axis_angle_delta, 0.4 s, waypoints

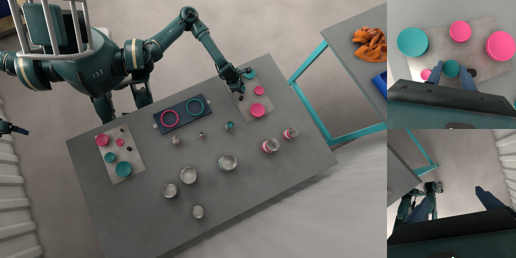R 281 -399 168, 0 0 -100, 0 -100 0, 110. L 89 716 36, 8 53 -85, 99 -16 0, 40. Base. Camera 590 399 1146, -25 3 -97, 9 100 0

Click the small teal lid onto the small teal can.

right position: 0.0 0.0 0.0
left position: 4.0 -1.9 3.3; rotation: 0.00 -0.02 -1.00 2.3; gripper: 0.1
base: 0.0 0.0 0.0
